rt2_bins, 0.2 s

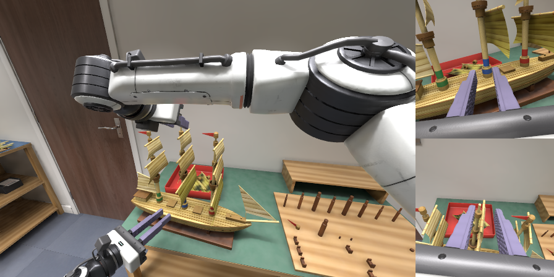R 621 7 474, 79 -37 -50, -43 -90 -1, 36. L 587 84 141, 74 -67 -9, -67 -74 0, 30. Base. Camera 161 -13 624, 91 -14 -40, -15 -99 0

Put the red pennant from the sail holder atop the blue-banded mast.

0 106 104 134 128 129 130 184 128 128 128 128 128 128 196 128 128 128
